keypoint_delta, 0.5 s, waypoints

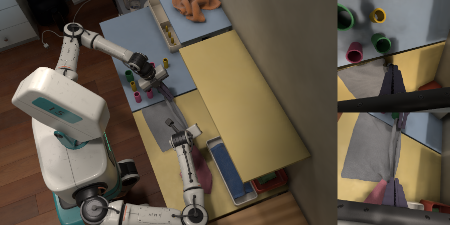R -31 1460 665, 12 86 50, 85 -35 40, 2. L -119 1460 857, 45 88 -16, 84 -36 39, 2. Base. Camera 1515, -8 88 47, 100 9 0

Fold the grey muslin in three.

R469507486512496506504498502 L469512483504498509512496512 B500500500
